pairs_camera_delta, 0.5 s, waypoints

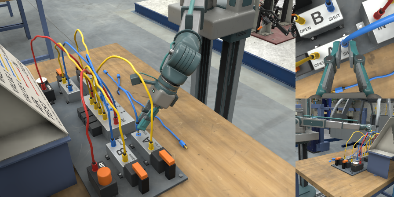R -17 72 859, -50 78 38, -21 -54 82, 13. Camera 633, -3 -83 -55

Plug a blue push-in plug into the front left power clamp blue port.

position x=+0 y=+10 z=+7 rotation rx=+0.0 ry=+0.1 rz=+0.0 grip=-13
